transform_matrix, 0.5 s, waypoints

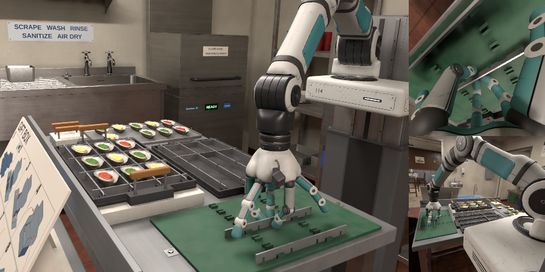R 674 238 15, 0 5 -100, -12 -99 -5, 15, tips 0 -14 146, 111 -36 129, 9 13 147, -10 13 147, -111 -36 130. Base. Camera 1217 712 377, -59 -76 -26, -80 60 3
matrix: 0.993 -0.115 0.004 0.674 -0.115 -0.992 0.053 0.238 -0.002 -0.053 -0.999 0.015; gripper: 0.015; thumb: 0.000 -0.014 0.146; index: 0.111 -0.036 0.129; middle: 0.009 0.013 0.147; ring: -0.010 0.013 0.147; little: -0.111 -0.036 0.130
base: 0.000 0.000 0.000

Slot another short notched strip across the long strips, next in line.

matrix: 0.993 -0.116 0.005 0.674 -0.116 -0.992 0.055 0.238 -0.001 -0.055 -0.998 0.013; gripper: 0.000; thumb: 0.000 -0.005 0.144; index: 0.112 -0.037 0.129; middle: 0.000 0.000 0.138; ring: 0.001 0.000 0.137; little: -0.112 -0.036 0.129
